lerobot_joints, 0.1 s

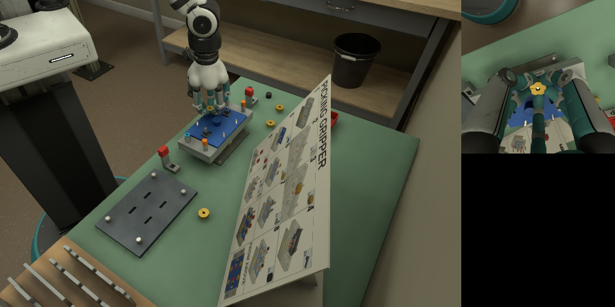R joints -55 38 107 0 35 17, 357 421 83, -1 0 -100, 80 61 -1, 18, tips 0 -17 146, 16 -4 146, 10 14 146, -10 15 146, -17 -6 146. Torso joints 775. Base. Camera 961 76 636, -56 38 -73, 58 82 -2
{"j1.pos": -54.6, "j2.pos": 38.4, "j3.pos": 106.6, "j4.pos": 0.3, "j5.pos": 35.3, "j6.pos": 17.0, "grip.pos": 12, "thumb_x.pos": 0.0, "thumb_y.pos": -17.1, "thumb_z.pos": 146.3, "index_x.pos": 16.3, "index_y.pos": -4.3, "index_z.pos": 146.0, "middle_x.pos": 9.9, "middle_y.pos": 13.7, "middle_z.pos": 145.6, "ring_x.pos": -9.7, "ring_y.pos": 14.7, "ring_z.pos": 145.5, "little_x.pos": -16.8, "little_y.pos": -5.6, "little_z.pos": 145.9, "t1.pos": 774.7, "forward.pos": 0.0, "left.pos": 0.0, "turn_left.pos": 0.0}

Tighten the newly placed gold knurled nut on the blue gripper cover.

{"j1.pos": -54.6, "j2.pos": 38.3, "j3.pos": 106.7, "j4.pos": 0.2, "j5.pos": 35.1, "j6.pos": 42.3, "grip.pos": 2, "thumb_x.pos": 0.0, "thumb_y.pos": -0.7, "thumb_z.pos": 137.4, "index_x.pos": -4.5, "index_y.pos": 0.5, "index_z.pos": 133.0, "middle_x.pos": -2.5, "middle_y.pos": -3.1, "middle_z.pos": 133.2, "ring_x.pos": 1.2, "ring_y.pos": -2.5, "ring_z.pos": 133.8, "little_x.pos": 4.3, "little_y.pos": 1.6, "little_z.pos": 132.7, "t1.pos": 774.7, "forward.pos": 0.2, "left.pos": 0.0, "turn_left.pos": 0.0}
